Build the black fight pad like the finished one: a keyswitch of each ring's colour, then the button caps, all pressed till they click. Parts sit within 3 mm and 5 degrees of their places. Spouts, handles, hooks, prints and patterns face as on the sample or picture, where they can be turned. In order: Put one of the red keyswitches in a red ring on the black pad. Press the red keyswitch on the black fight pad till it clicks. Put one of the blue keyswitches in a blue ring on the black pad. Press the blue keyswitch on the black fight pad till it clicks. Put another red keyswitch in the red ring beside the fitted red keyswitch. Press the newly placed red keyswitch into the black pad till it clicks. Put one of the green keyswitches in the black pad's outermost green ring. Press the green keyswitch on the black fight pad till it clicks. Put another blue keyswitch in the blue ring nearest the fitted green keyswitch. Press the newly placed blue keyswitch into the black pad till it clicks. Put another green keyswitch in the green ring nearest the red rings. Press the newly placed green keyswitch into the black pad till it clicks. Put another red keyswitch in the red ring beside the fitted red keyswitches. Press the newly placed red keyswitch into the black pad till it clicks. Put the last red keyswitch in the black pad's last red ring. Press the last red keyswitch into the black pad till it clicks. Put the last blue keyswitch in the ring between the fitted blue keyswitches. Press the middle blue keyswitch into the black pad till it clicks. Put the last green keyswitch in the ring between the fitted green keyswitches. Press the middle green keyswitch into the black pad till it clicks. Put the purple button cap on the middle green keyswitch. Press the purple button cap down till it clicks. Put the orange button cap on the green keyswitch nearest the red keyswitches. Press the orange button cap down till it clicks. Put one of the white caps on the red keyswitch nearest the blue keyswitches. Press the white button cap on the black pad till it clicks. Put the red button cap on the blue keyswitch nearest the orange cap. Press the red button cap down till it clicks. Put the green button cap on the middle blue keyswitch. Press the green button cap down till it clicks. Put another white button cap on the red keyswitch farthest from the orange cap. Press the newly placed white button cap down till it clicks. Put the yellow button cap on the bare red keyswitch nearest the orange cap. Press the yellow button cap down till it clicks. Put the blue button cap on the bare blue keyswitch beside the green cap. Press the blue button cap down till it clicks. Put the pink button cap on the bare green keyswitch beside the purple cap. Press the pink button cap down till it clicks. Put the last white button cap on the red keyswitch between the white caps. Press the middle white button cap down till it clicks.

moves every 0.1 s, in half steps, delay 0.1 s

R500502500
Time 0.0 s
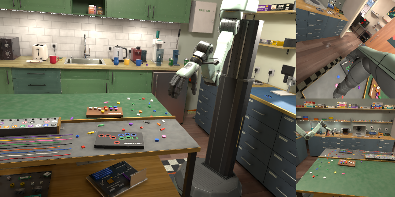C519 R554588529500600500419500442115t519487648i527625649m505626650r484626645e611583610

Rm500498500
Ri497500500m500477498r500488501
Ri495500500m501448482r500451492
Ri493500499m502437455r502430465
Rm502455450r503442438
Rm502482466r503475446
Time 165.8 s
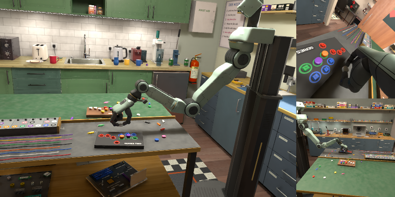C519 R469649543500600501408501460009t522536628i524575630m508554576r486551567e572623576

R475502419499486502500
R479502436499488502500
R486508458499492502500
R493514478
R498516493
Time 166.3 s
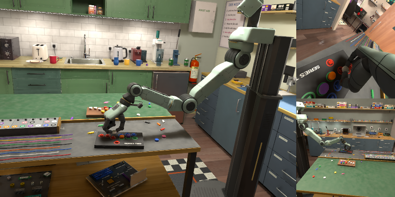C519 R463650525500600501413501450009t522536628i524575630m508554576r486551567e566616569

R500514500
R500510503
R499508502
hold
R500504500500498500500
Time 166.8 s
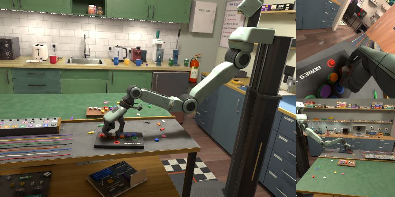C519 R463653524500600500413500450009t522536628i524575630m508554576r486551567e567616569

hold
hold
R499504502
R497508503
R499510502
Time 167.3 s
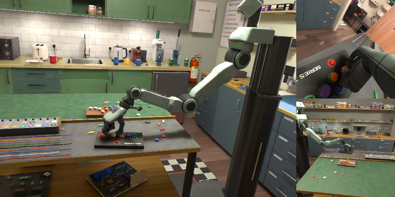C519 R463653524500600500414500449009t522536628i524575630m508554576r486551567e567616569

R500508500
R500508500
R500508500
Rt501503499i500495498
hold
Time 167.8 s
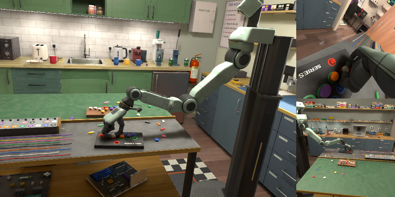C519 R463654524500600500414500449009t522536628i524575630m508554576r486551567e567616569

hold
hold
Rt501502499i501497498
Rt500501500i500499500
Rt500499500i500501500
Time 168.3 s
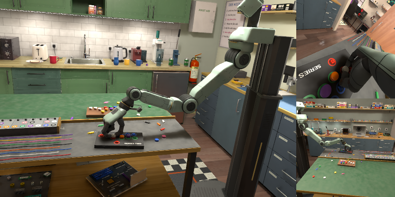C519 R463655524500600500414500449009t523536628i524575630m508554576r486551567e567616569

hold
Rt500499500i500501500
Rt500499500i500501500
Rt500496500i500503500
Rt500494500i499505500
Rt500496500m500499502r500499502
Rt499500500m500499507r500498506
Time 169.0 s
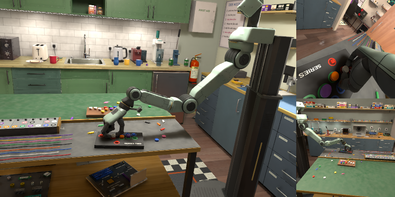C519 R463655524500600500414500449018t523530628i523580630m508554576r486551568e567616569

R500498500m500498509r500499506
R500484500497500503500m500499508r500499507
R498472499495500506500m500500506r500499506
R484480488495500509500m500501504r500499505
R469496478496500507500
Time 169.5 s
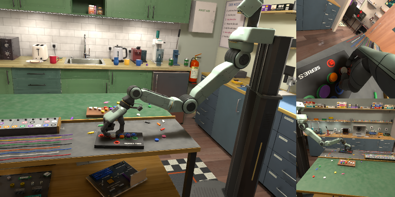C519 R462651524497600498414496449017t522531628i523581630m508552587r486549578e567617569

R473508482m500500502
R490518494499500502500
R502524501
R506534502
R504546501
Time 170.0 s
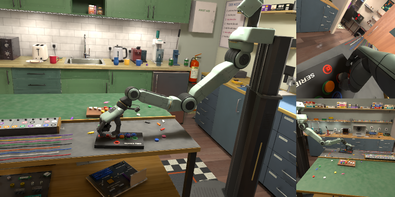C519 R458652521494600496414493449015t522533626i523581630m508552590r486549579e566615568

R504554501t501497503
R502554501t501496505
Rt502495507
Rt502494508
hold
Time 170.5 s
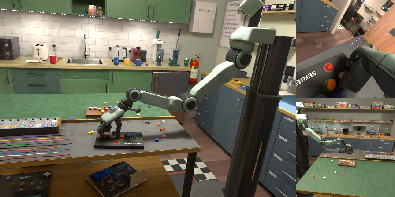C519 R459653521494600497414493449014t522534624i523581630m508552590r486549579e565614568

R501546498t502493509
R498518499t502492509
R497490503t502491509
R506484532499504502500t501491507
R517488568499508502500t500493504
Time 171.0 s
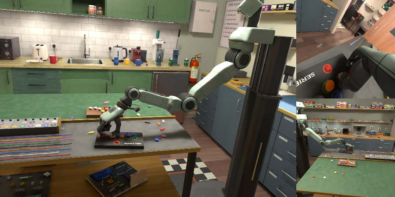C519 R458651522495600497414494450019t523529632i523581630m508552590r486549579e566616569

R523494595500508500500t499499500
R523498608500508500500t499504496
R522504609500510497500t499505495
R523506608500510497500t500504496
R524504609501510498500t500502498
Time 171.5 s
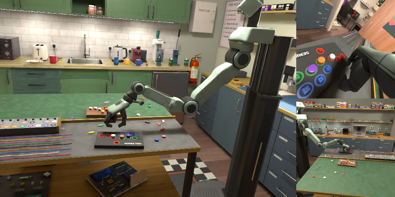C519 R464649549494600497410493457018t522529630i523581630m508552590r486549579e573625582

R524502609501510498500
R523502610501510498500
R522504609503510497500
R523504608503508497500
R523502608501508498500
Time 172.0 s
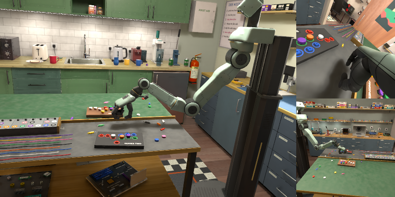C519 R471649578495600498406494466017t522531628i523581630m508552590r486549579e580630594

R523502608500510497500
R523502608500510497500
R523502608501510498500
R523502608501510498500
R523504608503510497500
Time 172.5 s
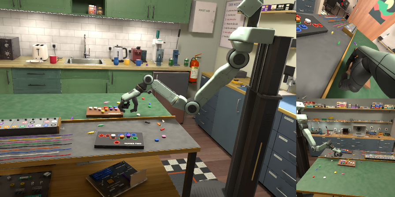C519 R477649608495600498403495474017t522531628i523581630m508552590r486549579e584632605

R523504608503510497500
R521502606501510498500
R521502606501510498500
R523502608501510498500
R523502608501510498500
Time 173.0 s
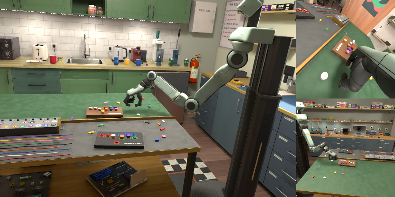C519 R484649638497600499401497484017t522531628i523581630m508552590r486549579e585630617

R523502608501510498500
R523502608501510498500
R523502608501510498500
R523502608501510498500
R524500606501510498500
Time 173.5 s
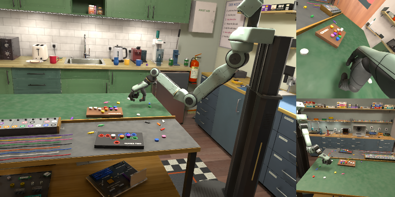C519 R490649668498600500400498493017t522531628i523581630m508552590r486549579e586625630

R524502606501510498500
R523502608500510500500
R523502608500510500500
R523500605501508498500
R521502601503508500500
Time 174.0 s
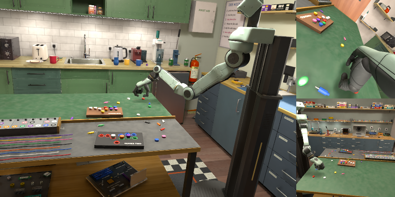C519 R497650697499600499400499502017t522531628i523581630m508552590r486549579e586616645

R517512584503508500500
R514524563503508500500
R508530536
R502530513
R500522503
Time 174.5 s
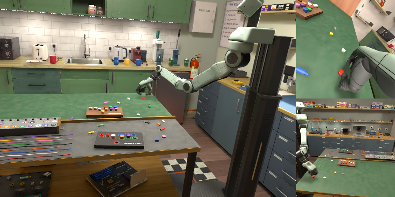C519 R501654715500600500400500507017t522531628i523581630m508552590r486549579e586610652

R500514500500502500500
R500508500
hold
hold
hold
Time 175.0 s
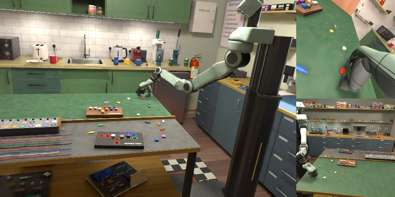C519 R501657715500600500400500508017t522531628i523581630m508552590r486549579e587610652

R498516499
R498530499t500501500i500499500
R500530500t500504500i501495500
R500520500t500504500
R500512500t500504500i501495500
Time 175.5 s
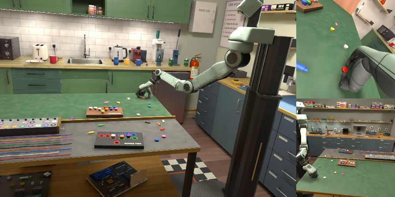C519 R501662715500600500400500508012t522534629i524577630m508552590r486549579e587611652

R500508500i500496500
Rt500499500i499500500
Rt500499499i500499499m500500499
Rt500502499i500497499m500500496r500500496
Rt500503499
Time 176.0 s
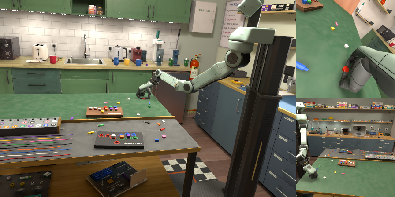C519 R501662715500600500400500508010t522534628i524575629m508552588r486549578e587611652

Rt500504499i500496500m500500496
Rt500504499m500500496r500500497
R500502500i501496499m500500496r500500497
R501486498i501495499m500500496r500501497
R500466494m500500496r500501497
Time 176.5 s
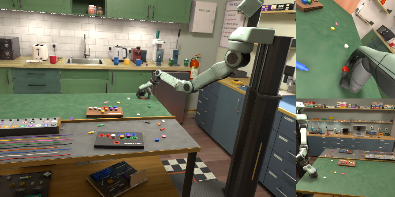C519 R501661715500600500400500508009t522536628i524575630m508552582r486549573e587611652

R495444475500498500500
R491438447m500500497r500501497
R487458417501498498500
R485484399501496498500m500501498r500501498
R483498392498496499500
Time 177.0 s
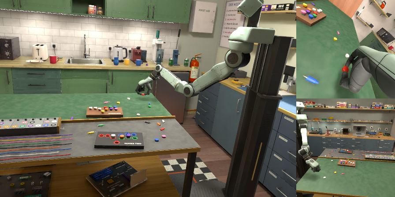C519 R498649698500600501400500506009t522536628i524574631m508553577r486551569e587618643

R483502392
R484504391498496499500
R484502391
R483502389499496502500
R483502392
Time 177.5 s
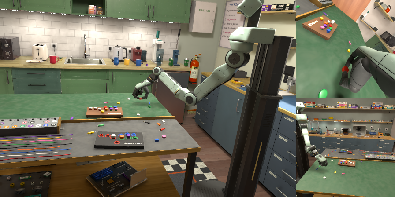C519 R494649668499600501400499503009t522536628i524574631m508553577r486551568e588628627

R484504393498496499500
R484502393
R484502393498498499500
R483502392500496500500
R484504393
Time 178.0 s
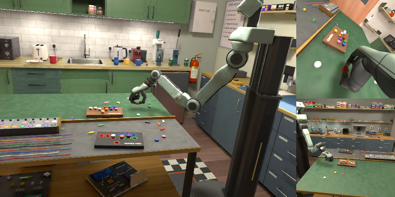C519 R489649639500600501400500501009t522536628i524574631m508553577r486551568e589633613

R483502392497496500500
R483502392497496500500
R484502393
R484502393500498500500
R484502393500496500500
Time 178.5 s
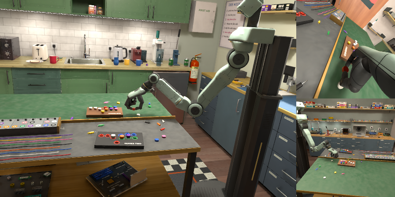C519 R485649609500600501400500498009t522536628i524574631m508553577r486551568e588635601

R486502392
R486502392497496500500
R484502393
R483502395500496500500
R483502392
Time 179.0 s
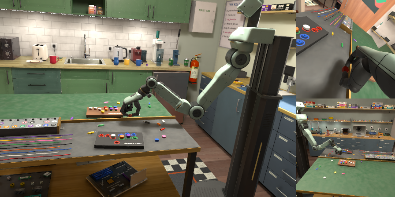C519 R480649580500600500400500495009t522536628i524574631m508553577r486551568e585634589

R484502393499498502500
R484502393499498502500
R484502393500496500500
R486502395
R485500399499498502500
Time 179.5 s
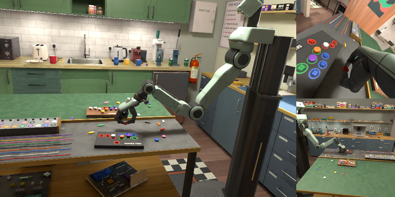C519 R476649550500600501400501493009t522536628i524574631m508553577r486551568e581629576

R487502412499498502500
R491504428499498502500
R493510454499498502500
R495516475
R498514490
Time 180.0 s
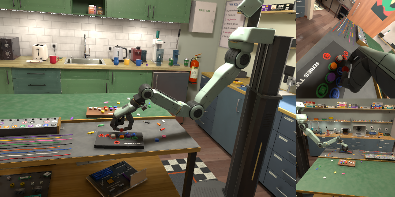C519 R473651533500600500400500491009t522536628i524574631m508553577r486551568e578626569

R500512497
R502510501t502503499i501495497m500501499r500501499
R502508501
hold
R500504500
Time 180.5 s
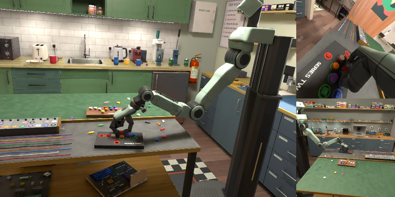C519 R473653533500600500400500491009t524536629i524574630m508554576r486552567e579626569

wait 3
R499504502
R497506503
hold
R499504502
R500506500
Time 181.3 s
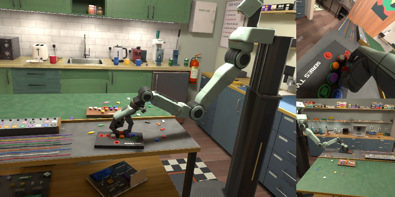C519 R473653533500600500400500491009t524536629i524574630m508554576r486552567e579626569

R500508500
R500508500
R500508500t499504499
hold
hold
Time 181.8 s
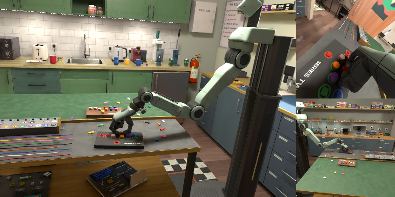C519 R473655533500600500400500491009t523536629i524574630m508554576r486552567e579627569

Rt500503499i500497499
Rt500501500i500499500
Rt501500500i500501500
Rt500499500
Rt500499500
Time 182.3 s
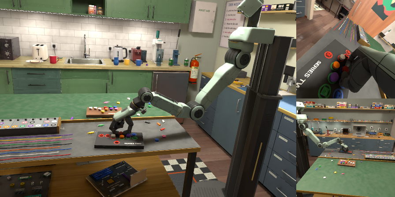C519 R473654533500600500400500491010t523535629i524575630m508554576r486552567e579627569

Rt500498500i500501500
Rt500496501i500503500
Rt500494500i499506500m500499504r500498503
Rt500497499m500498508r500497507
Rt499500499m500498509r500497508
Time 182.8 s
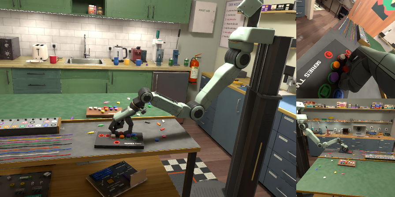C519 R473655533500600500400500491019t523529629i523581630m508553580r486550571e579627569

R500498500m500500507r500499507
R500486500500500503500m500500506r500500505
R497474500499500507500
R480480496499500510500r500500502
R464494493501500508500
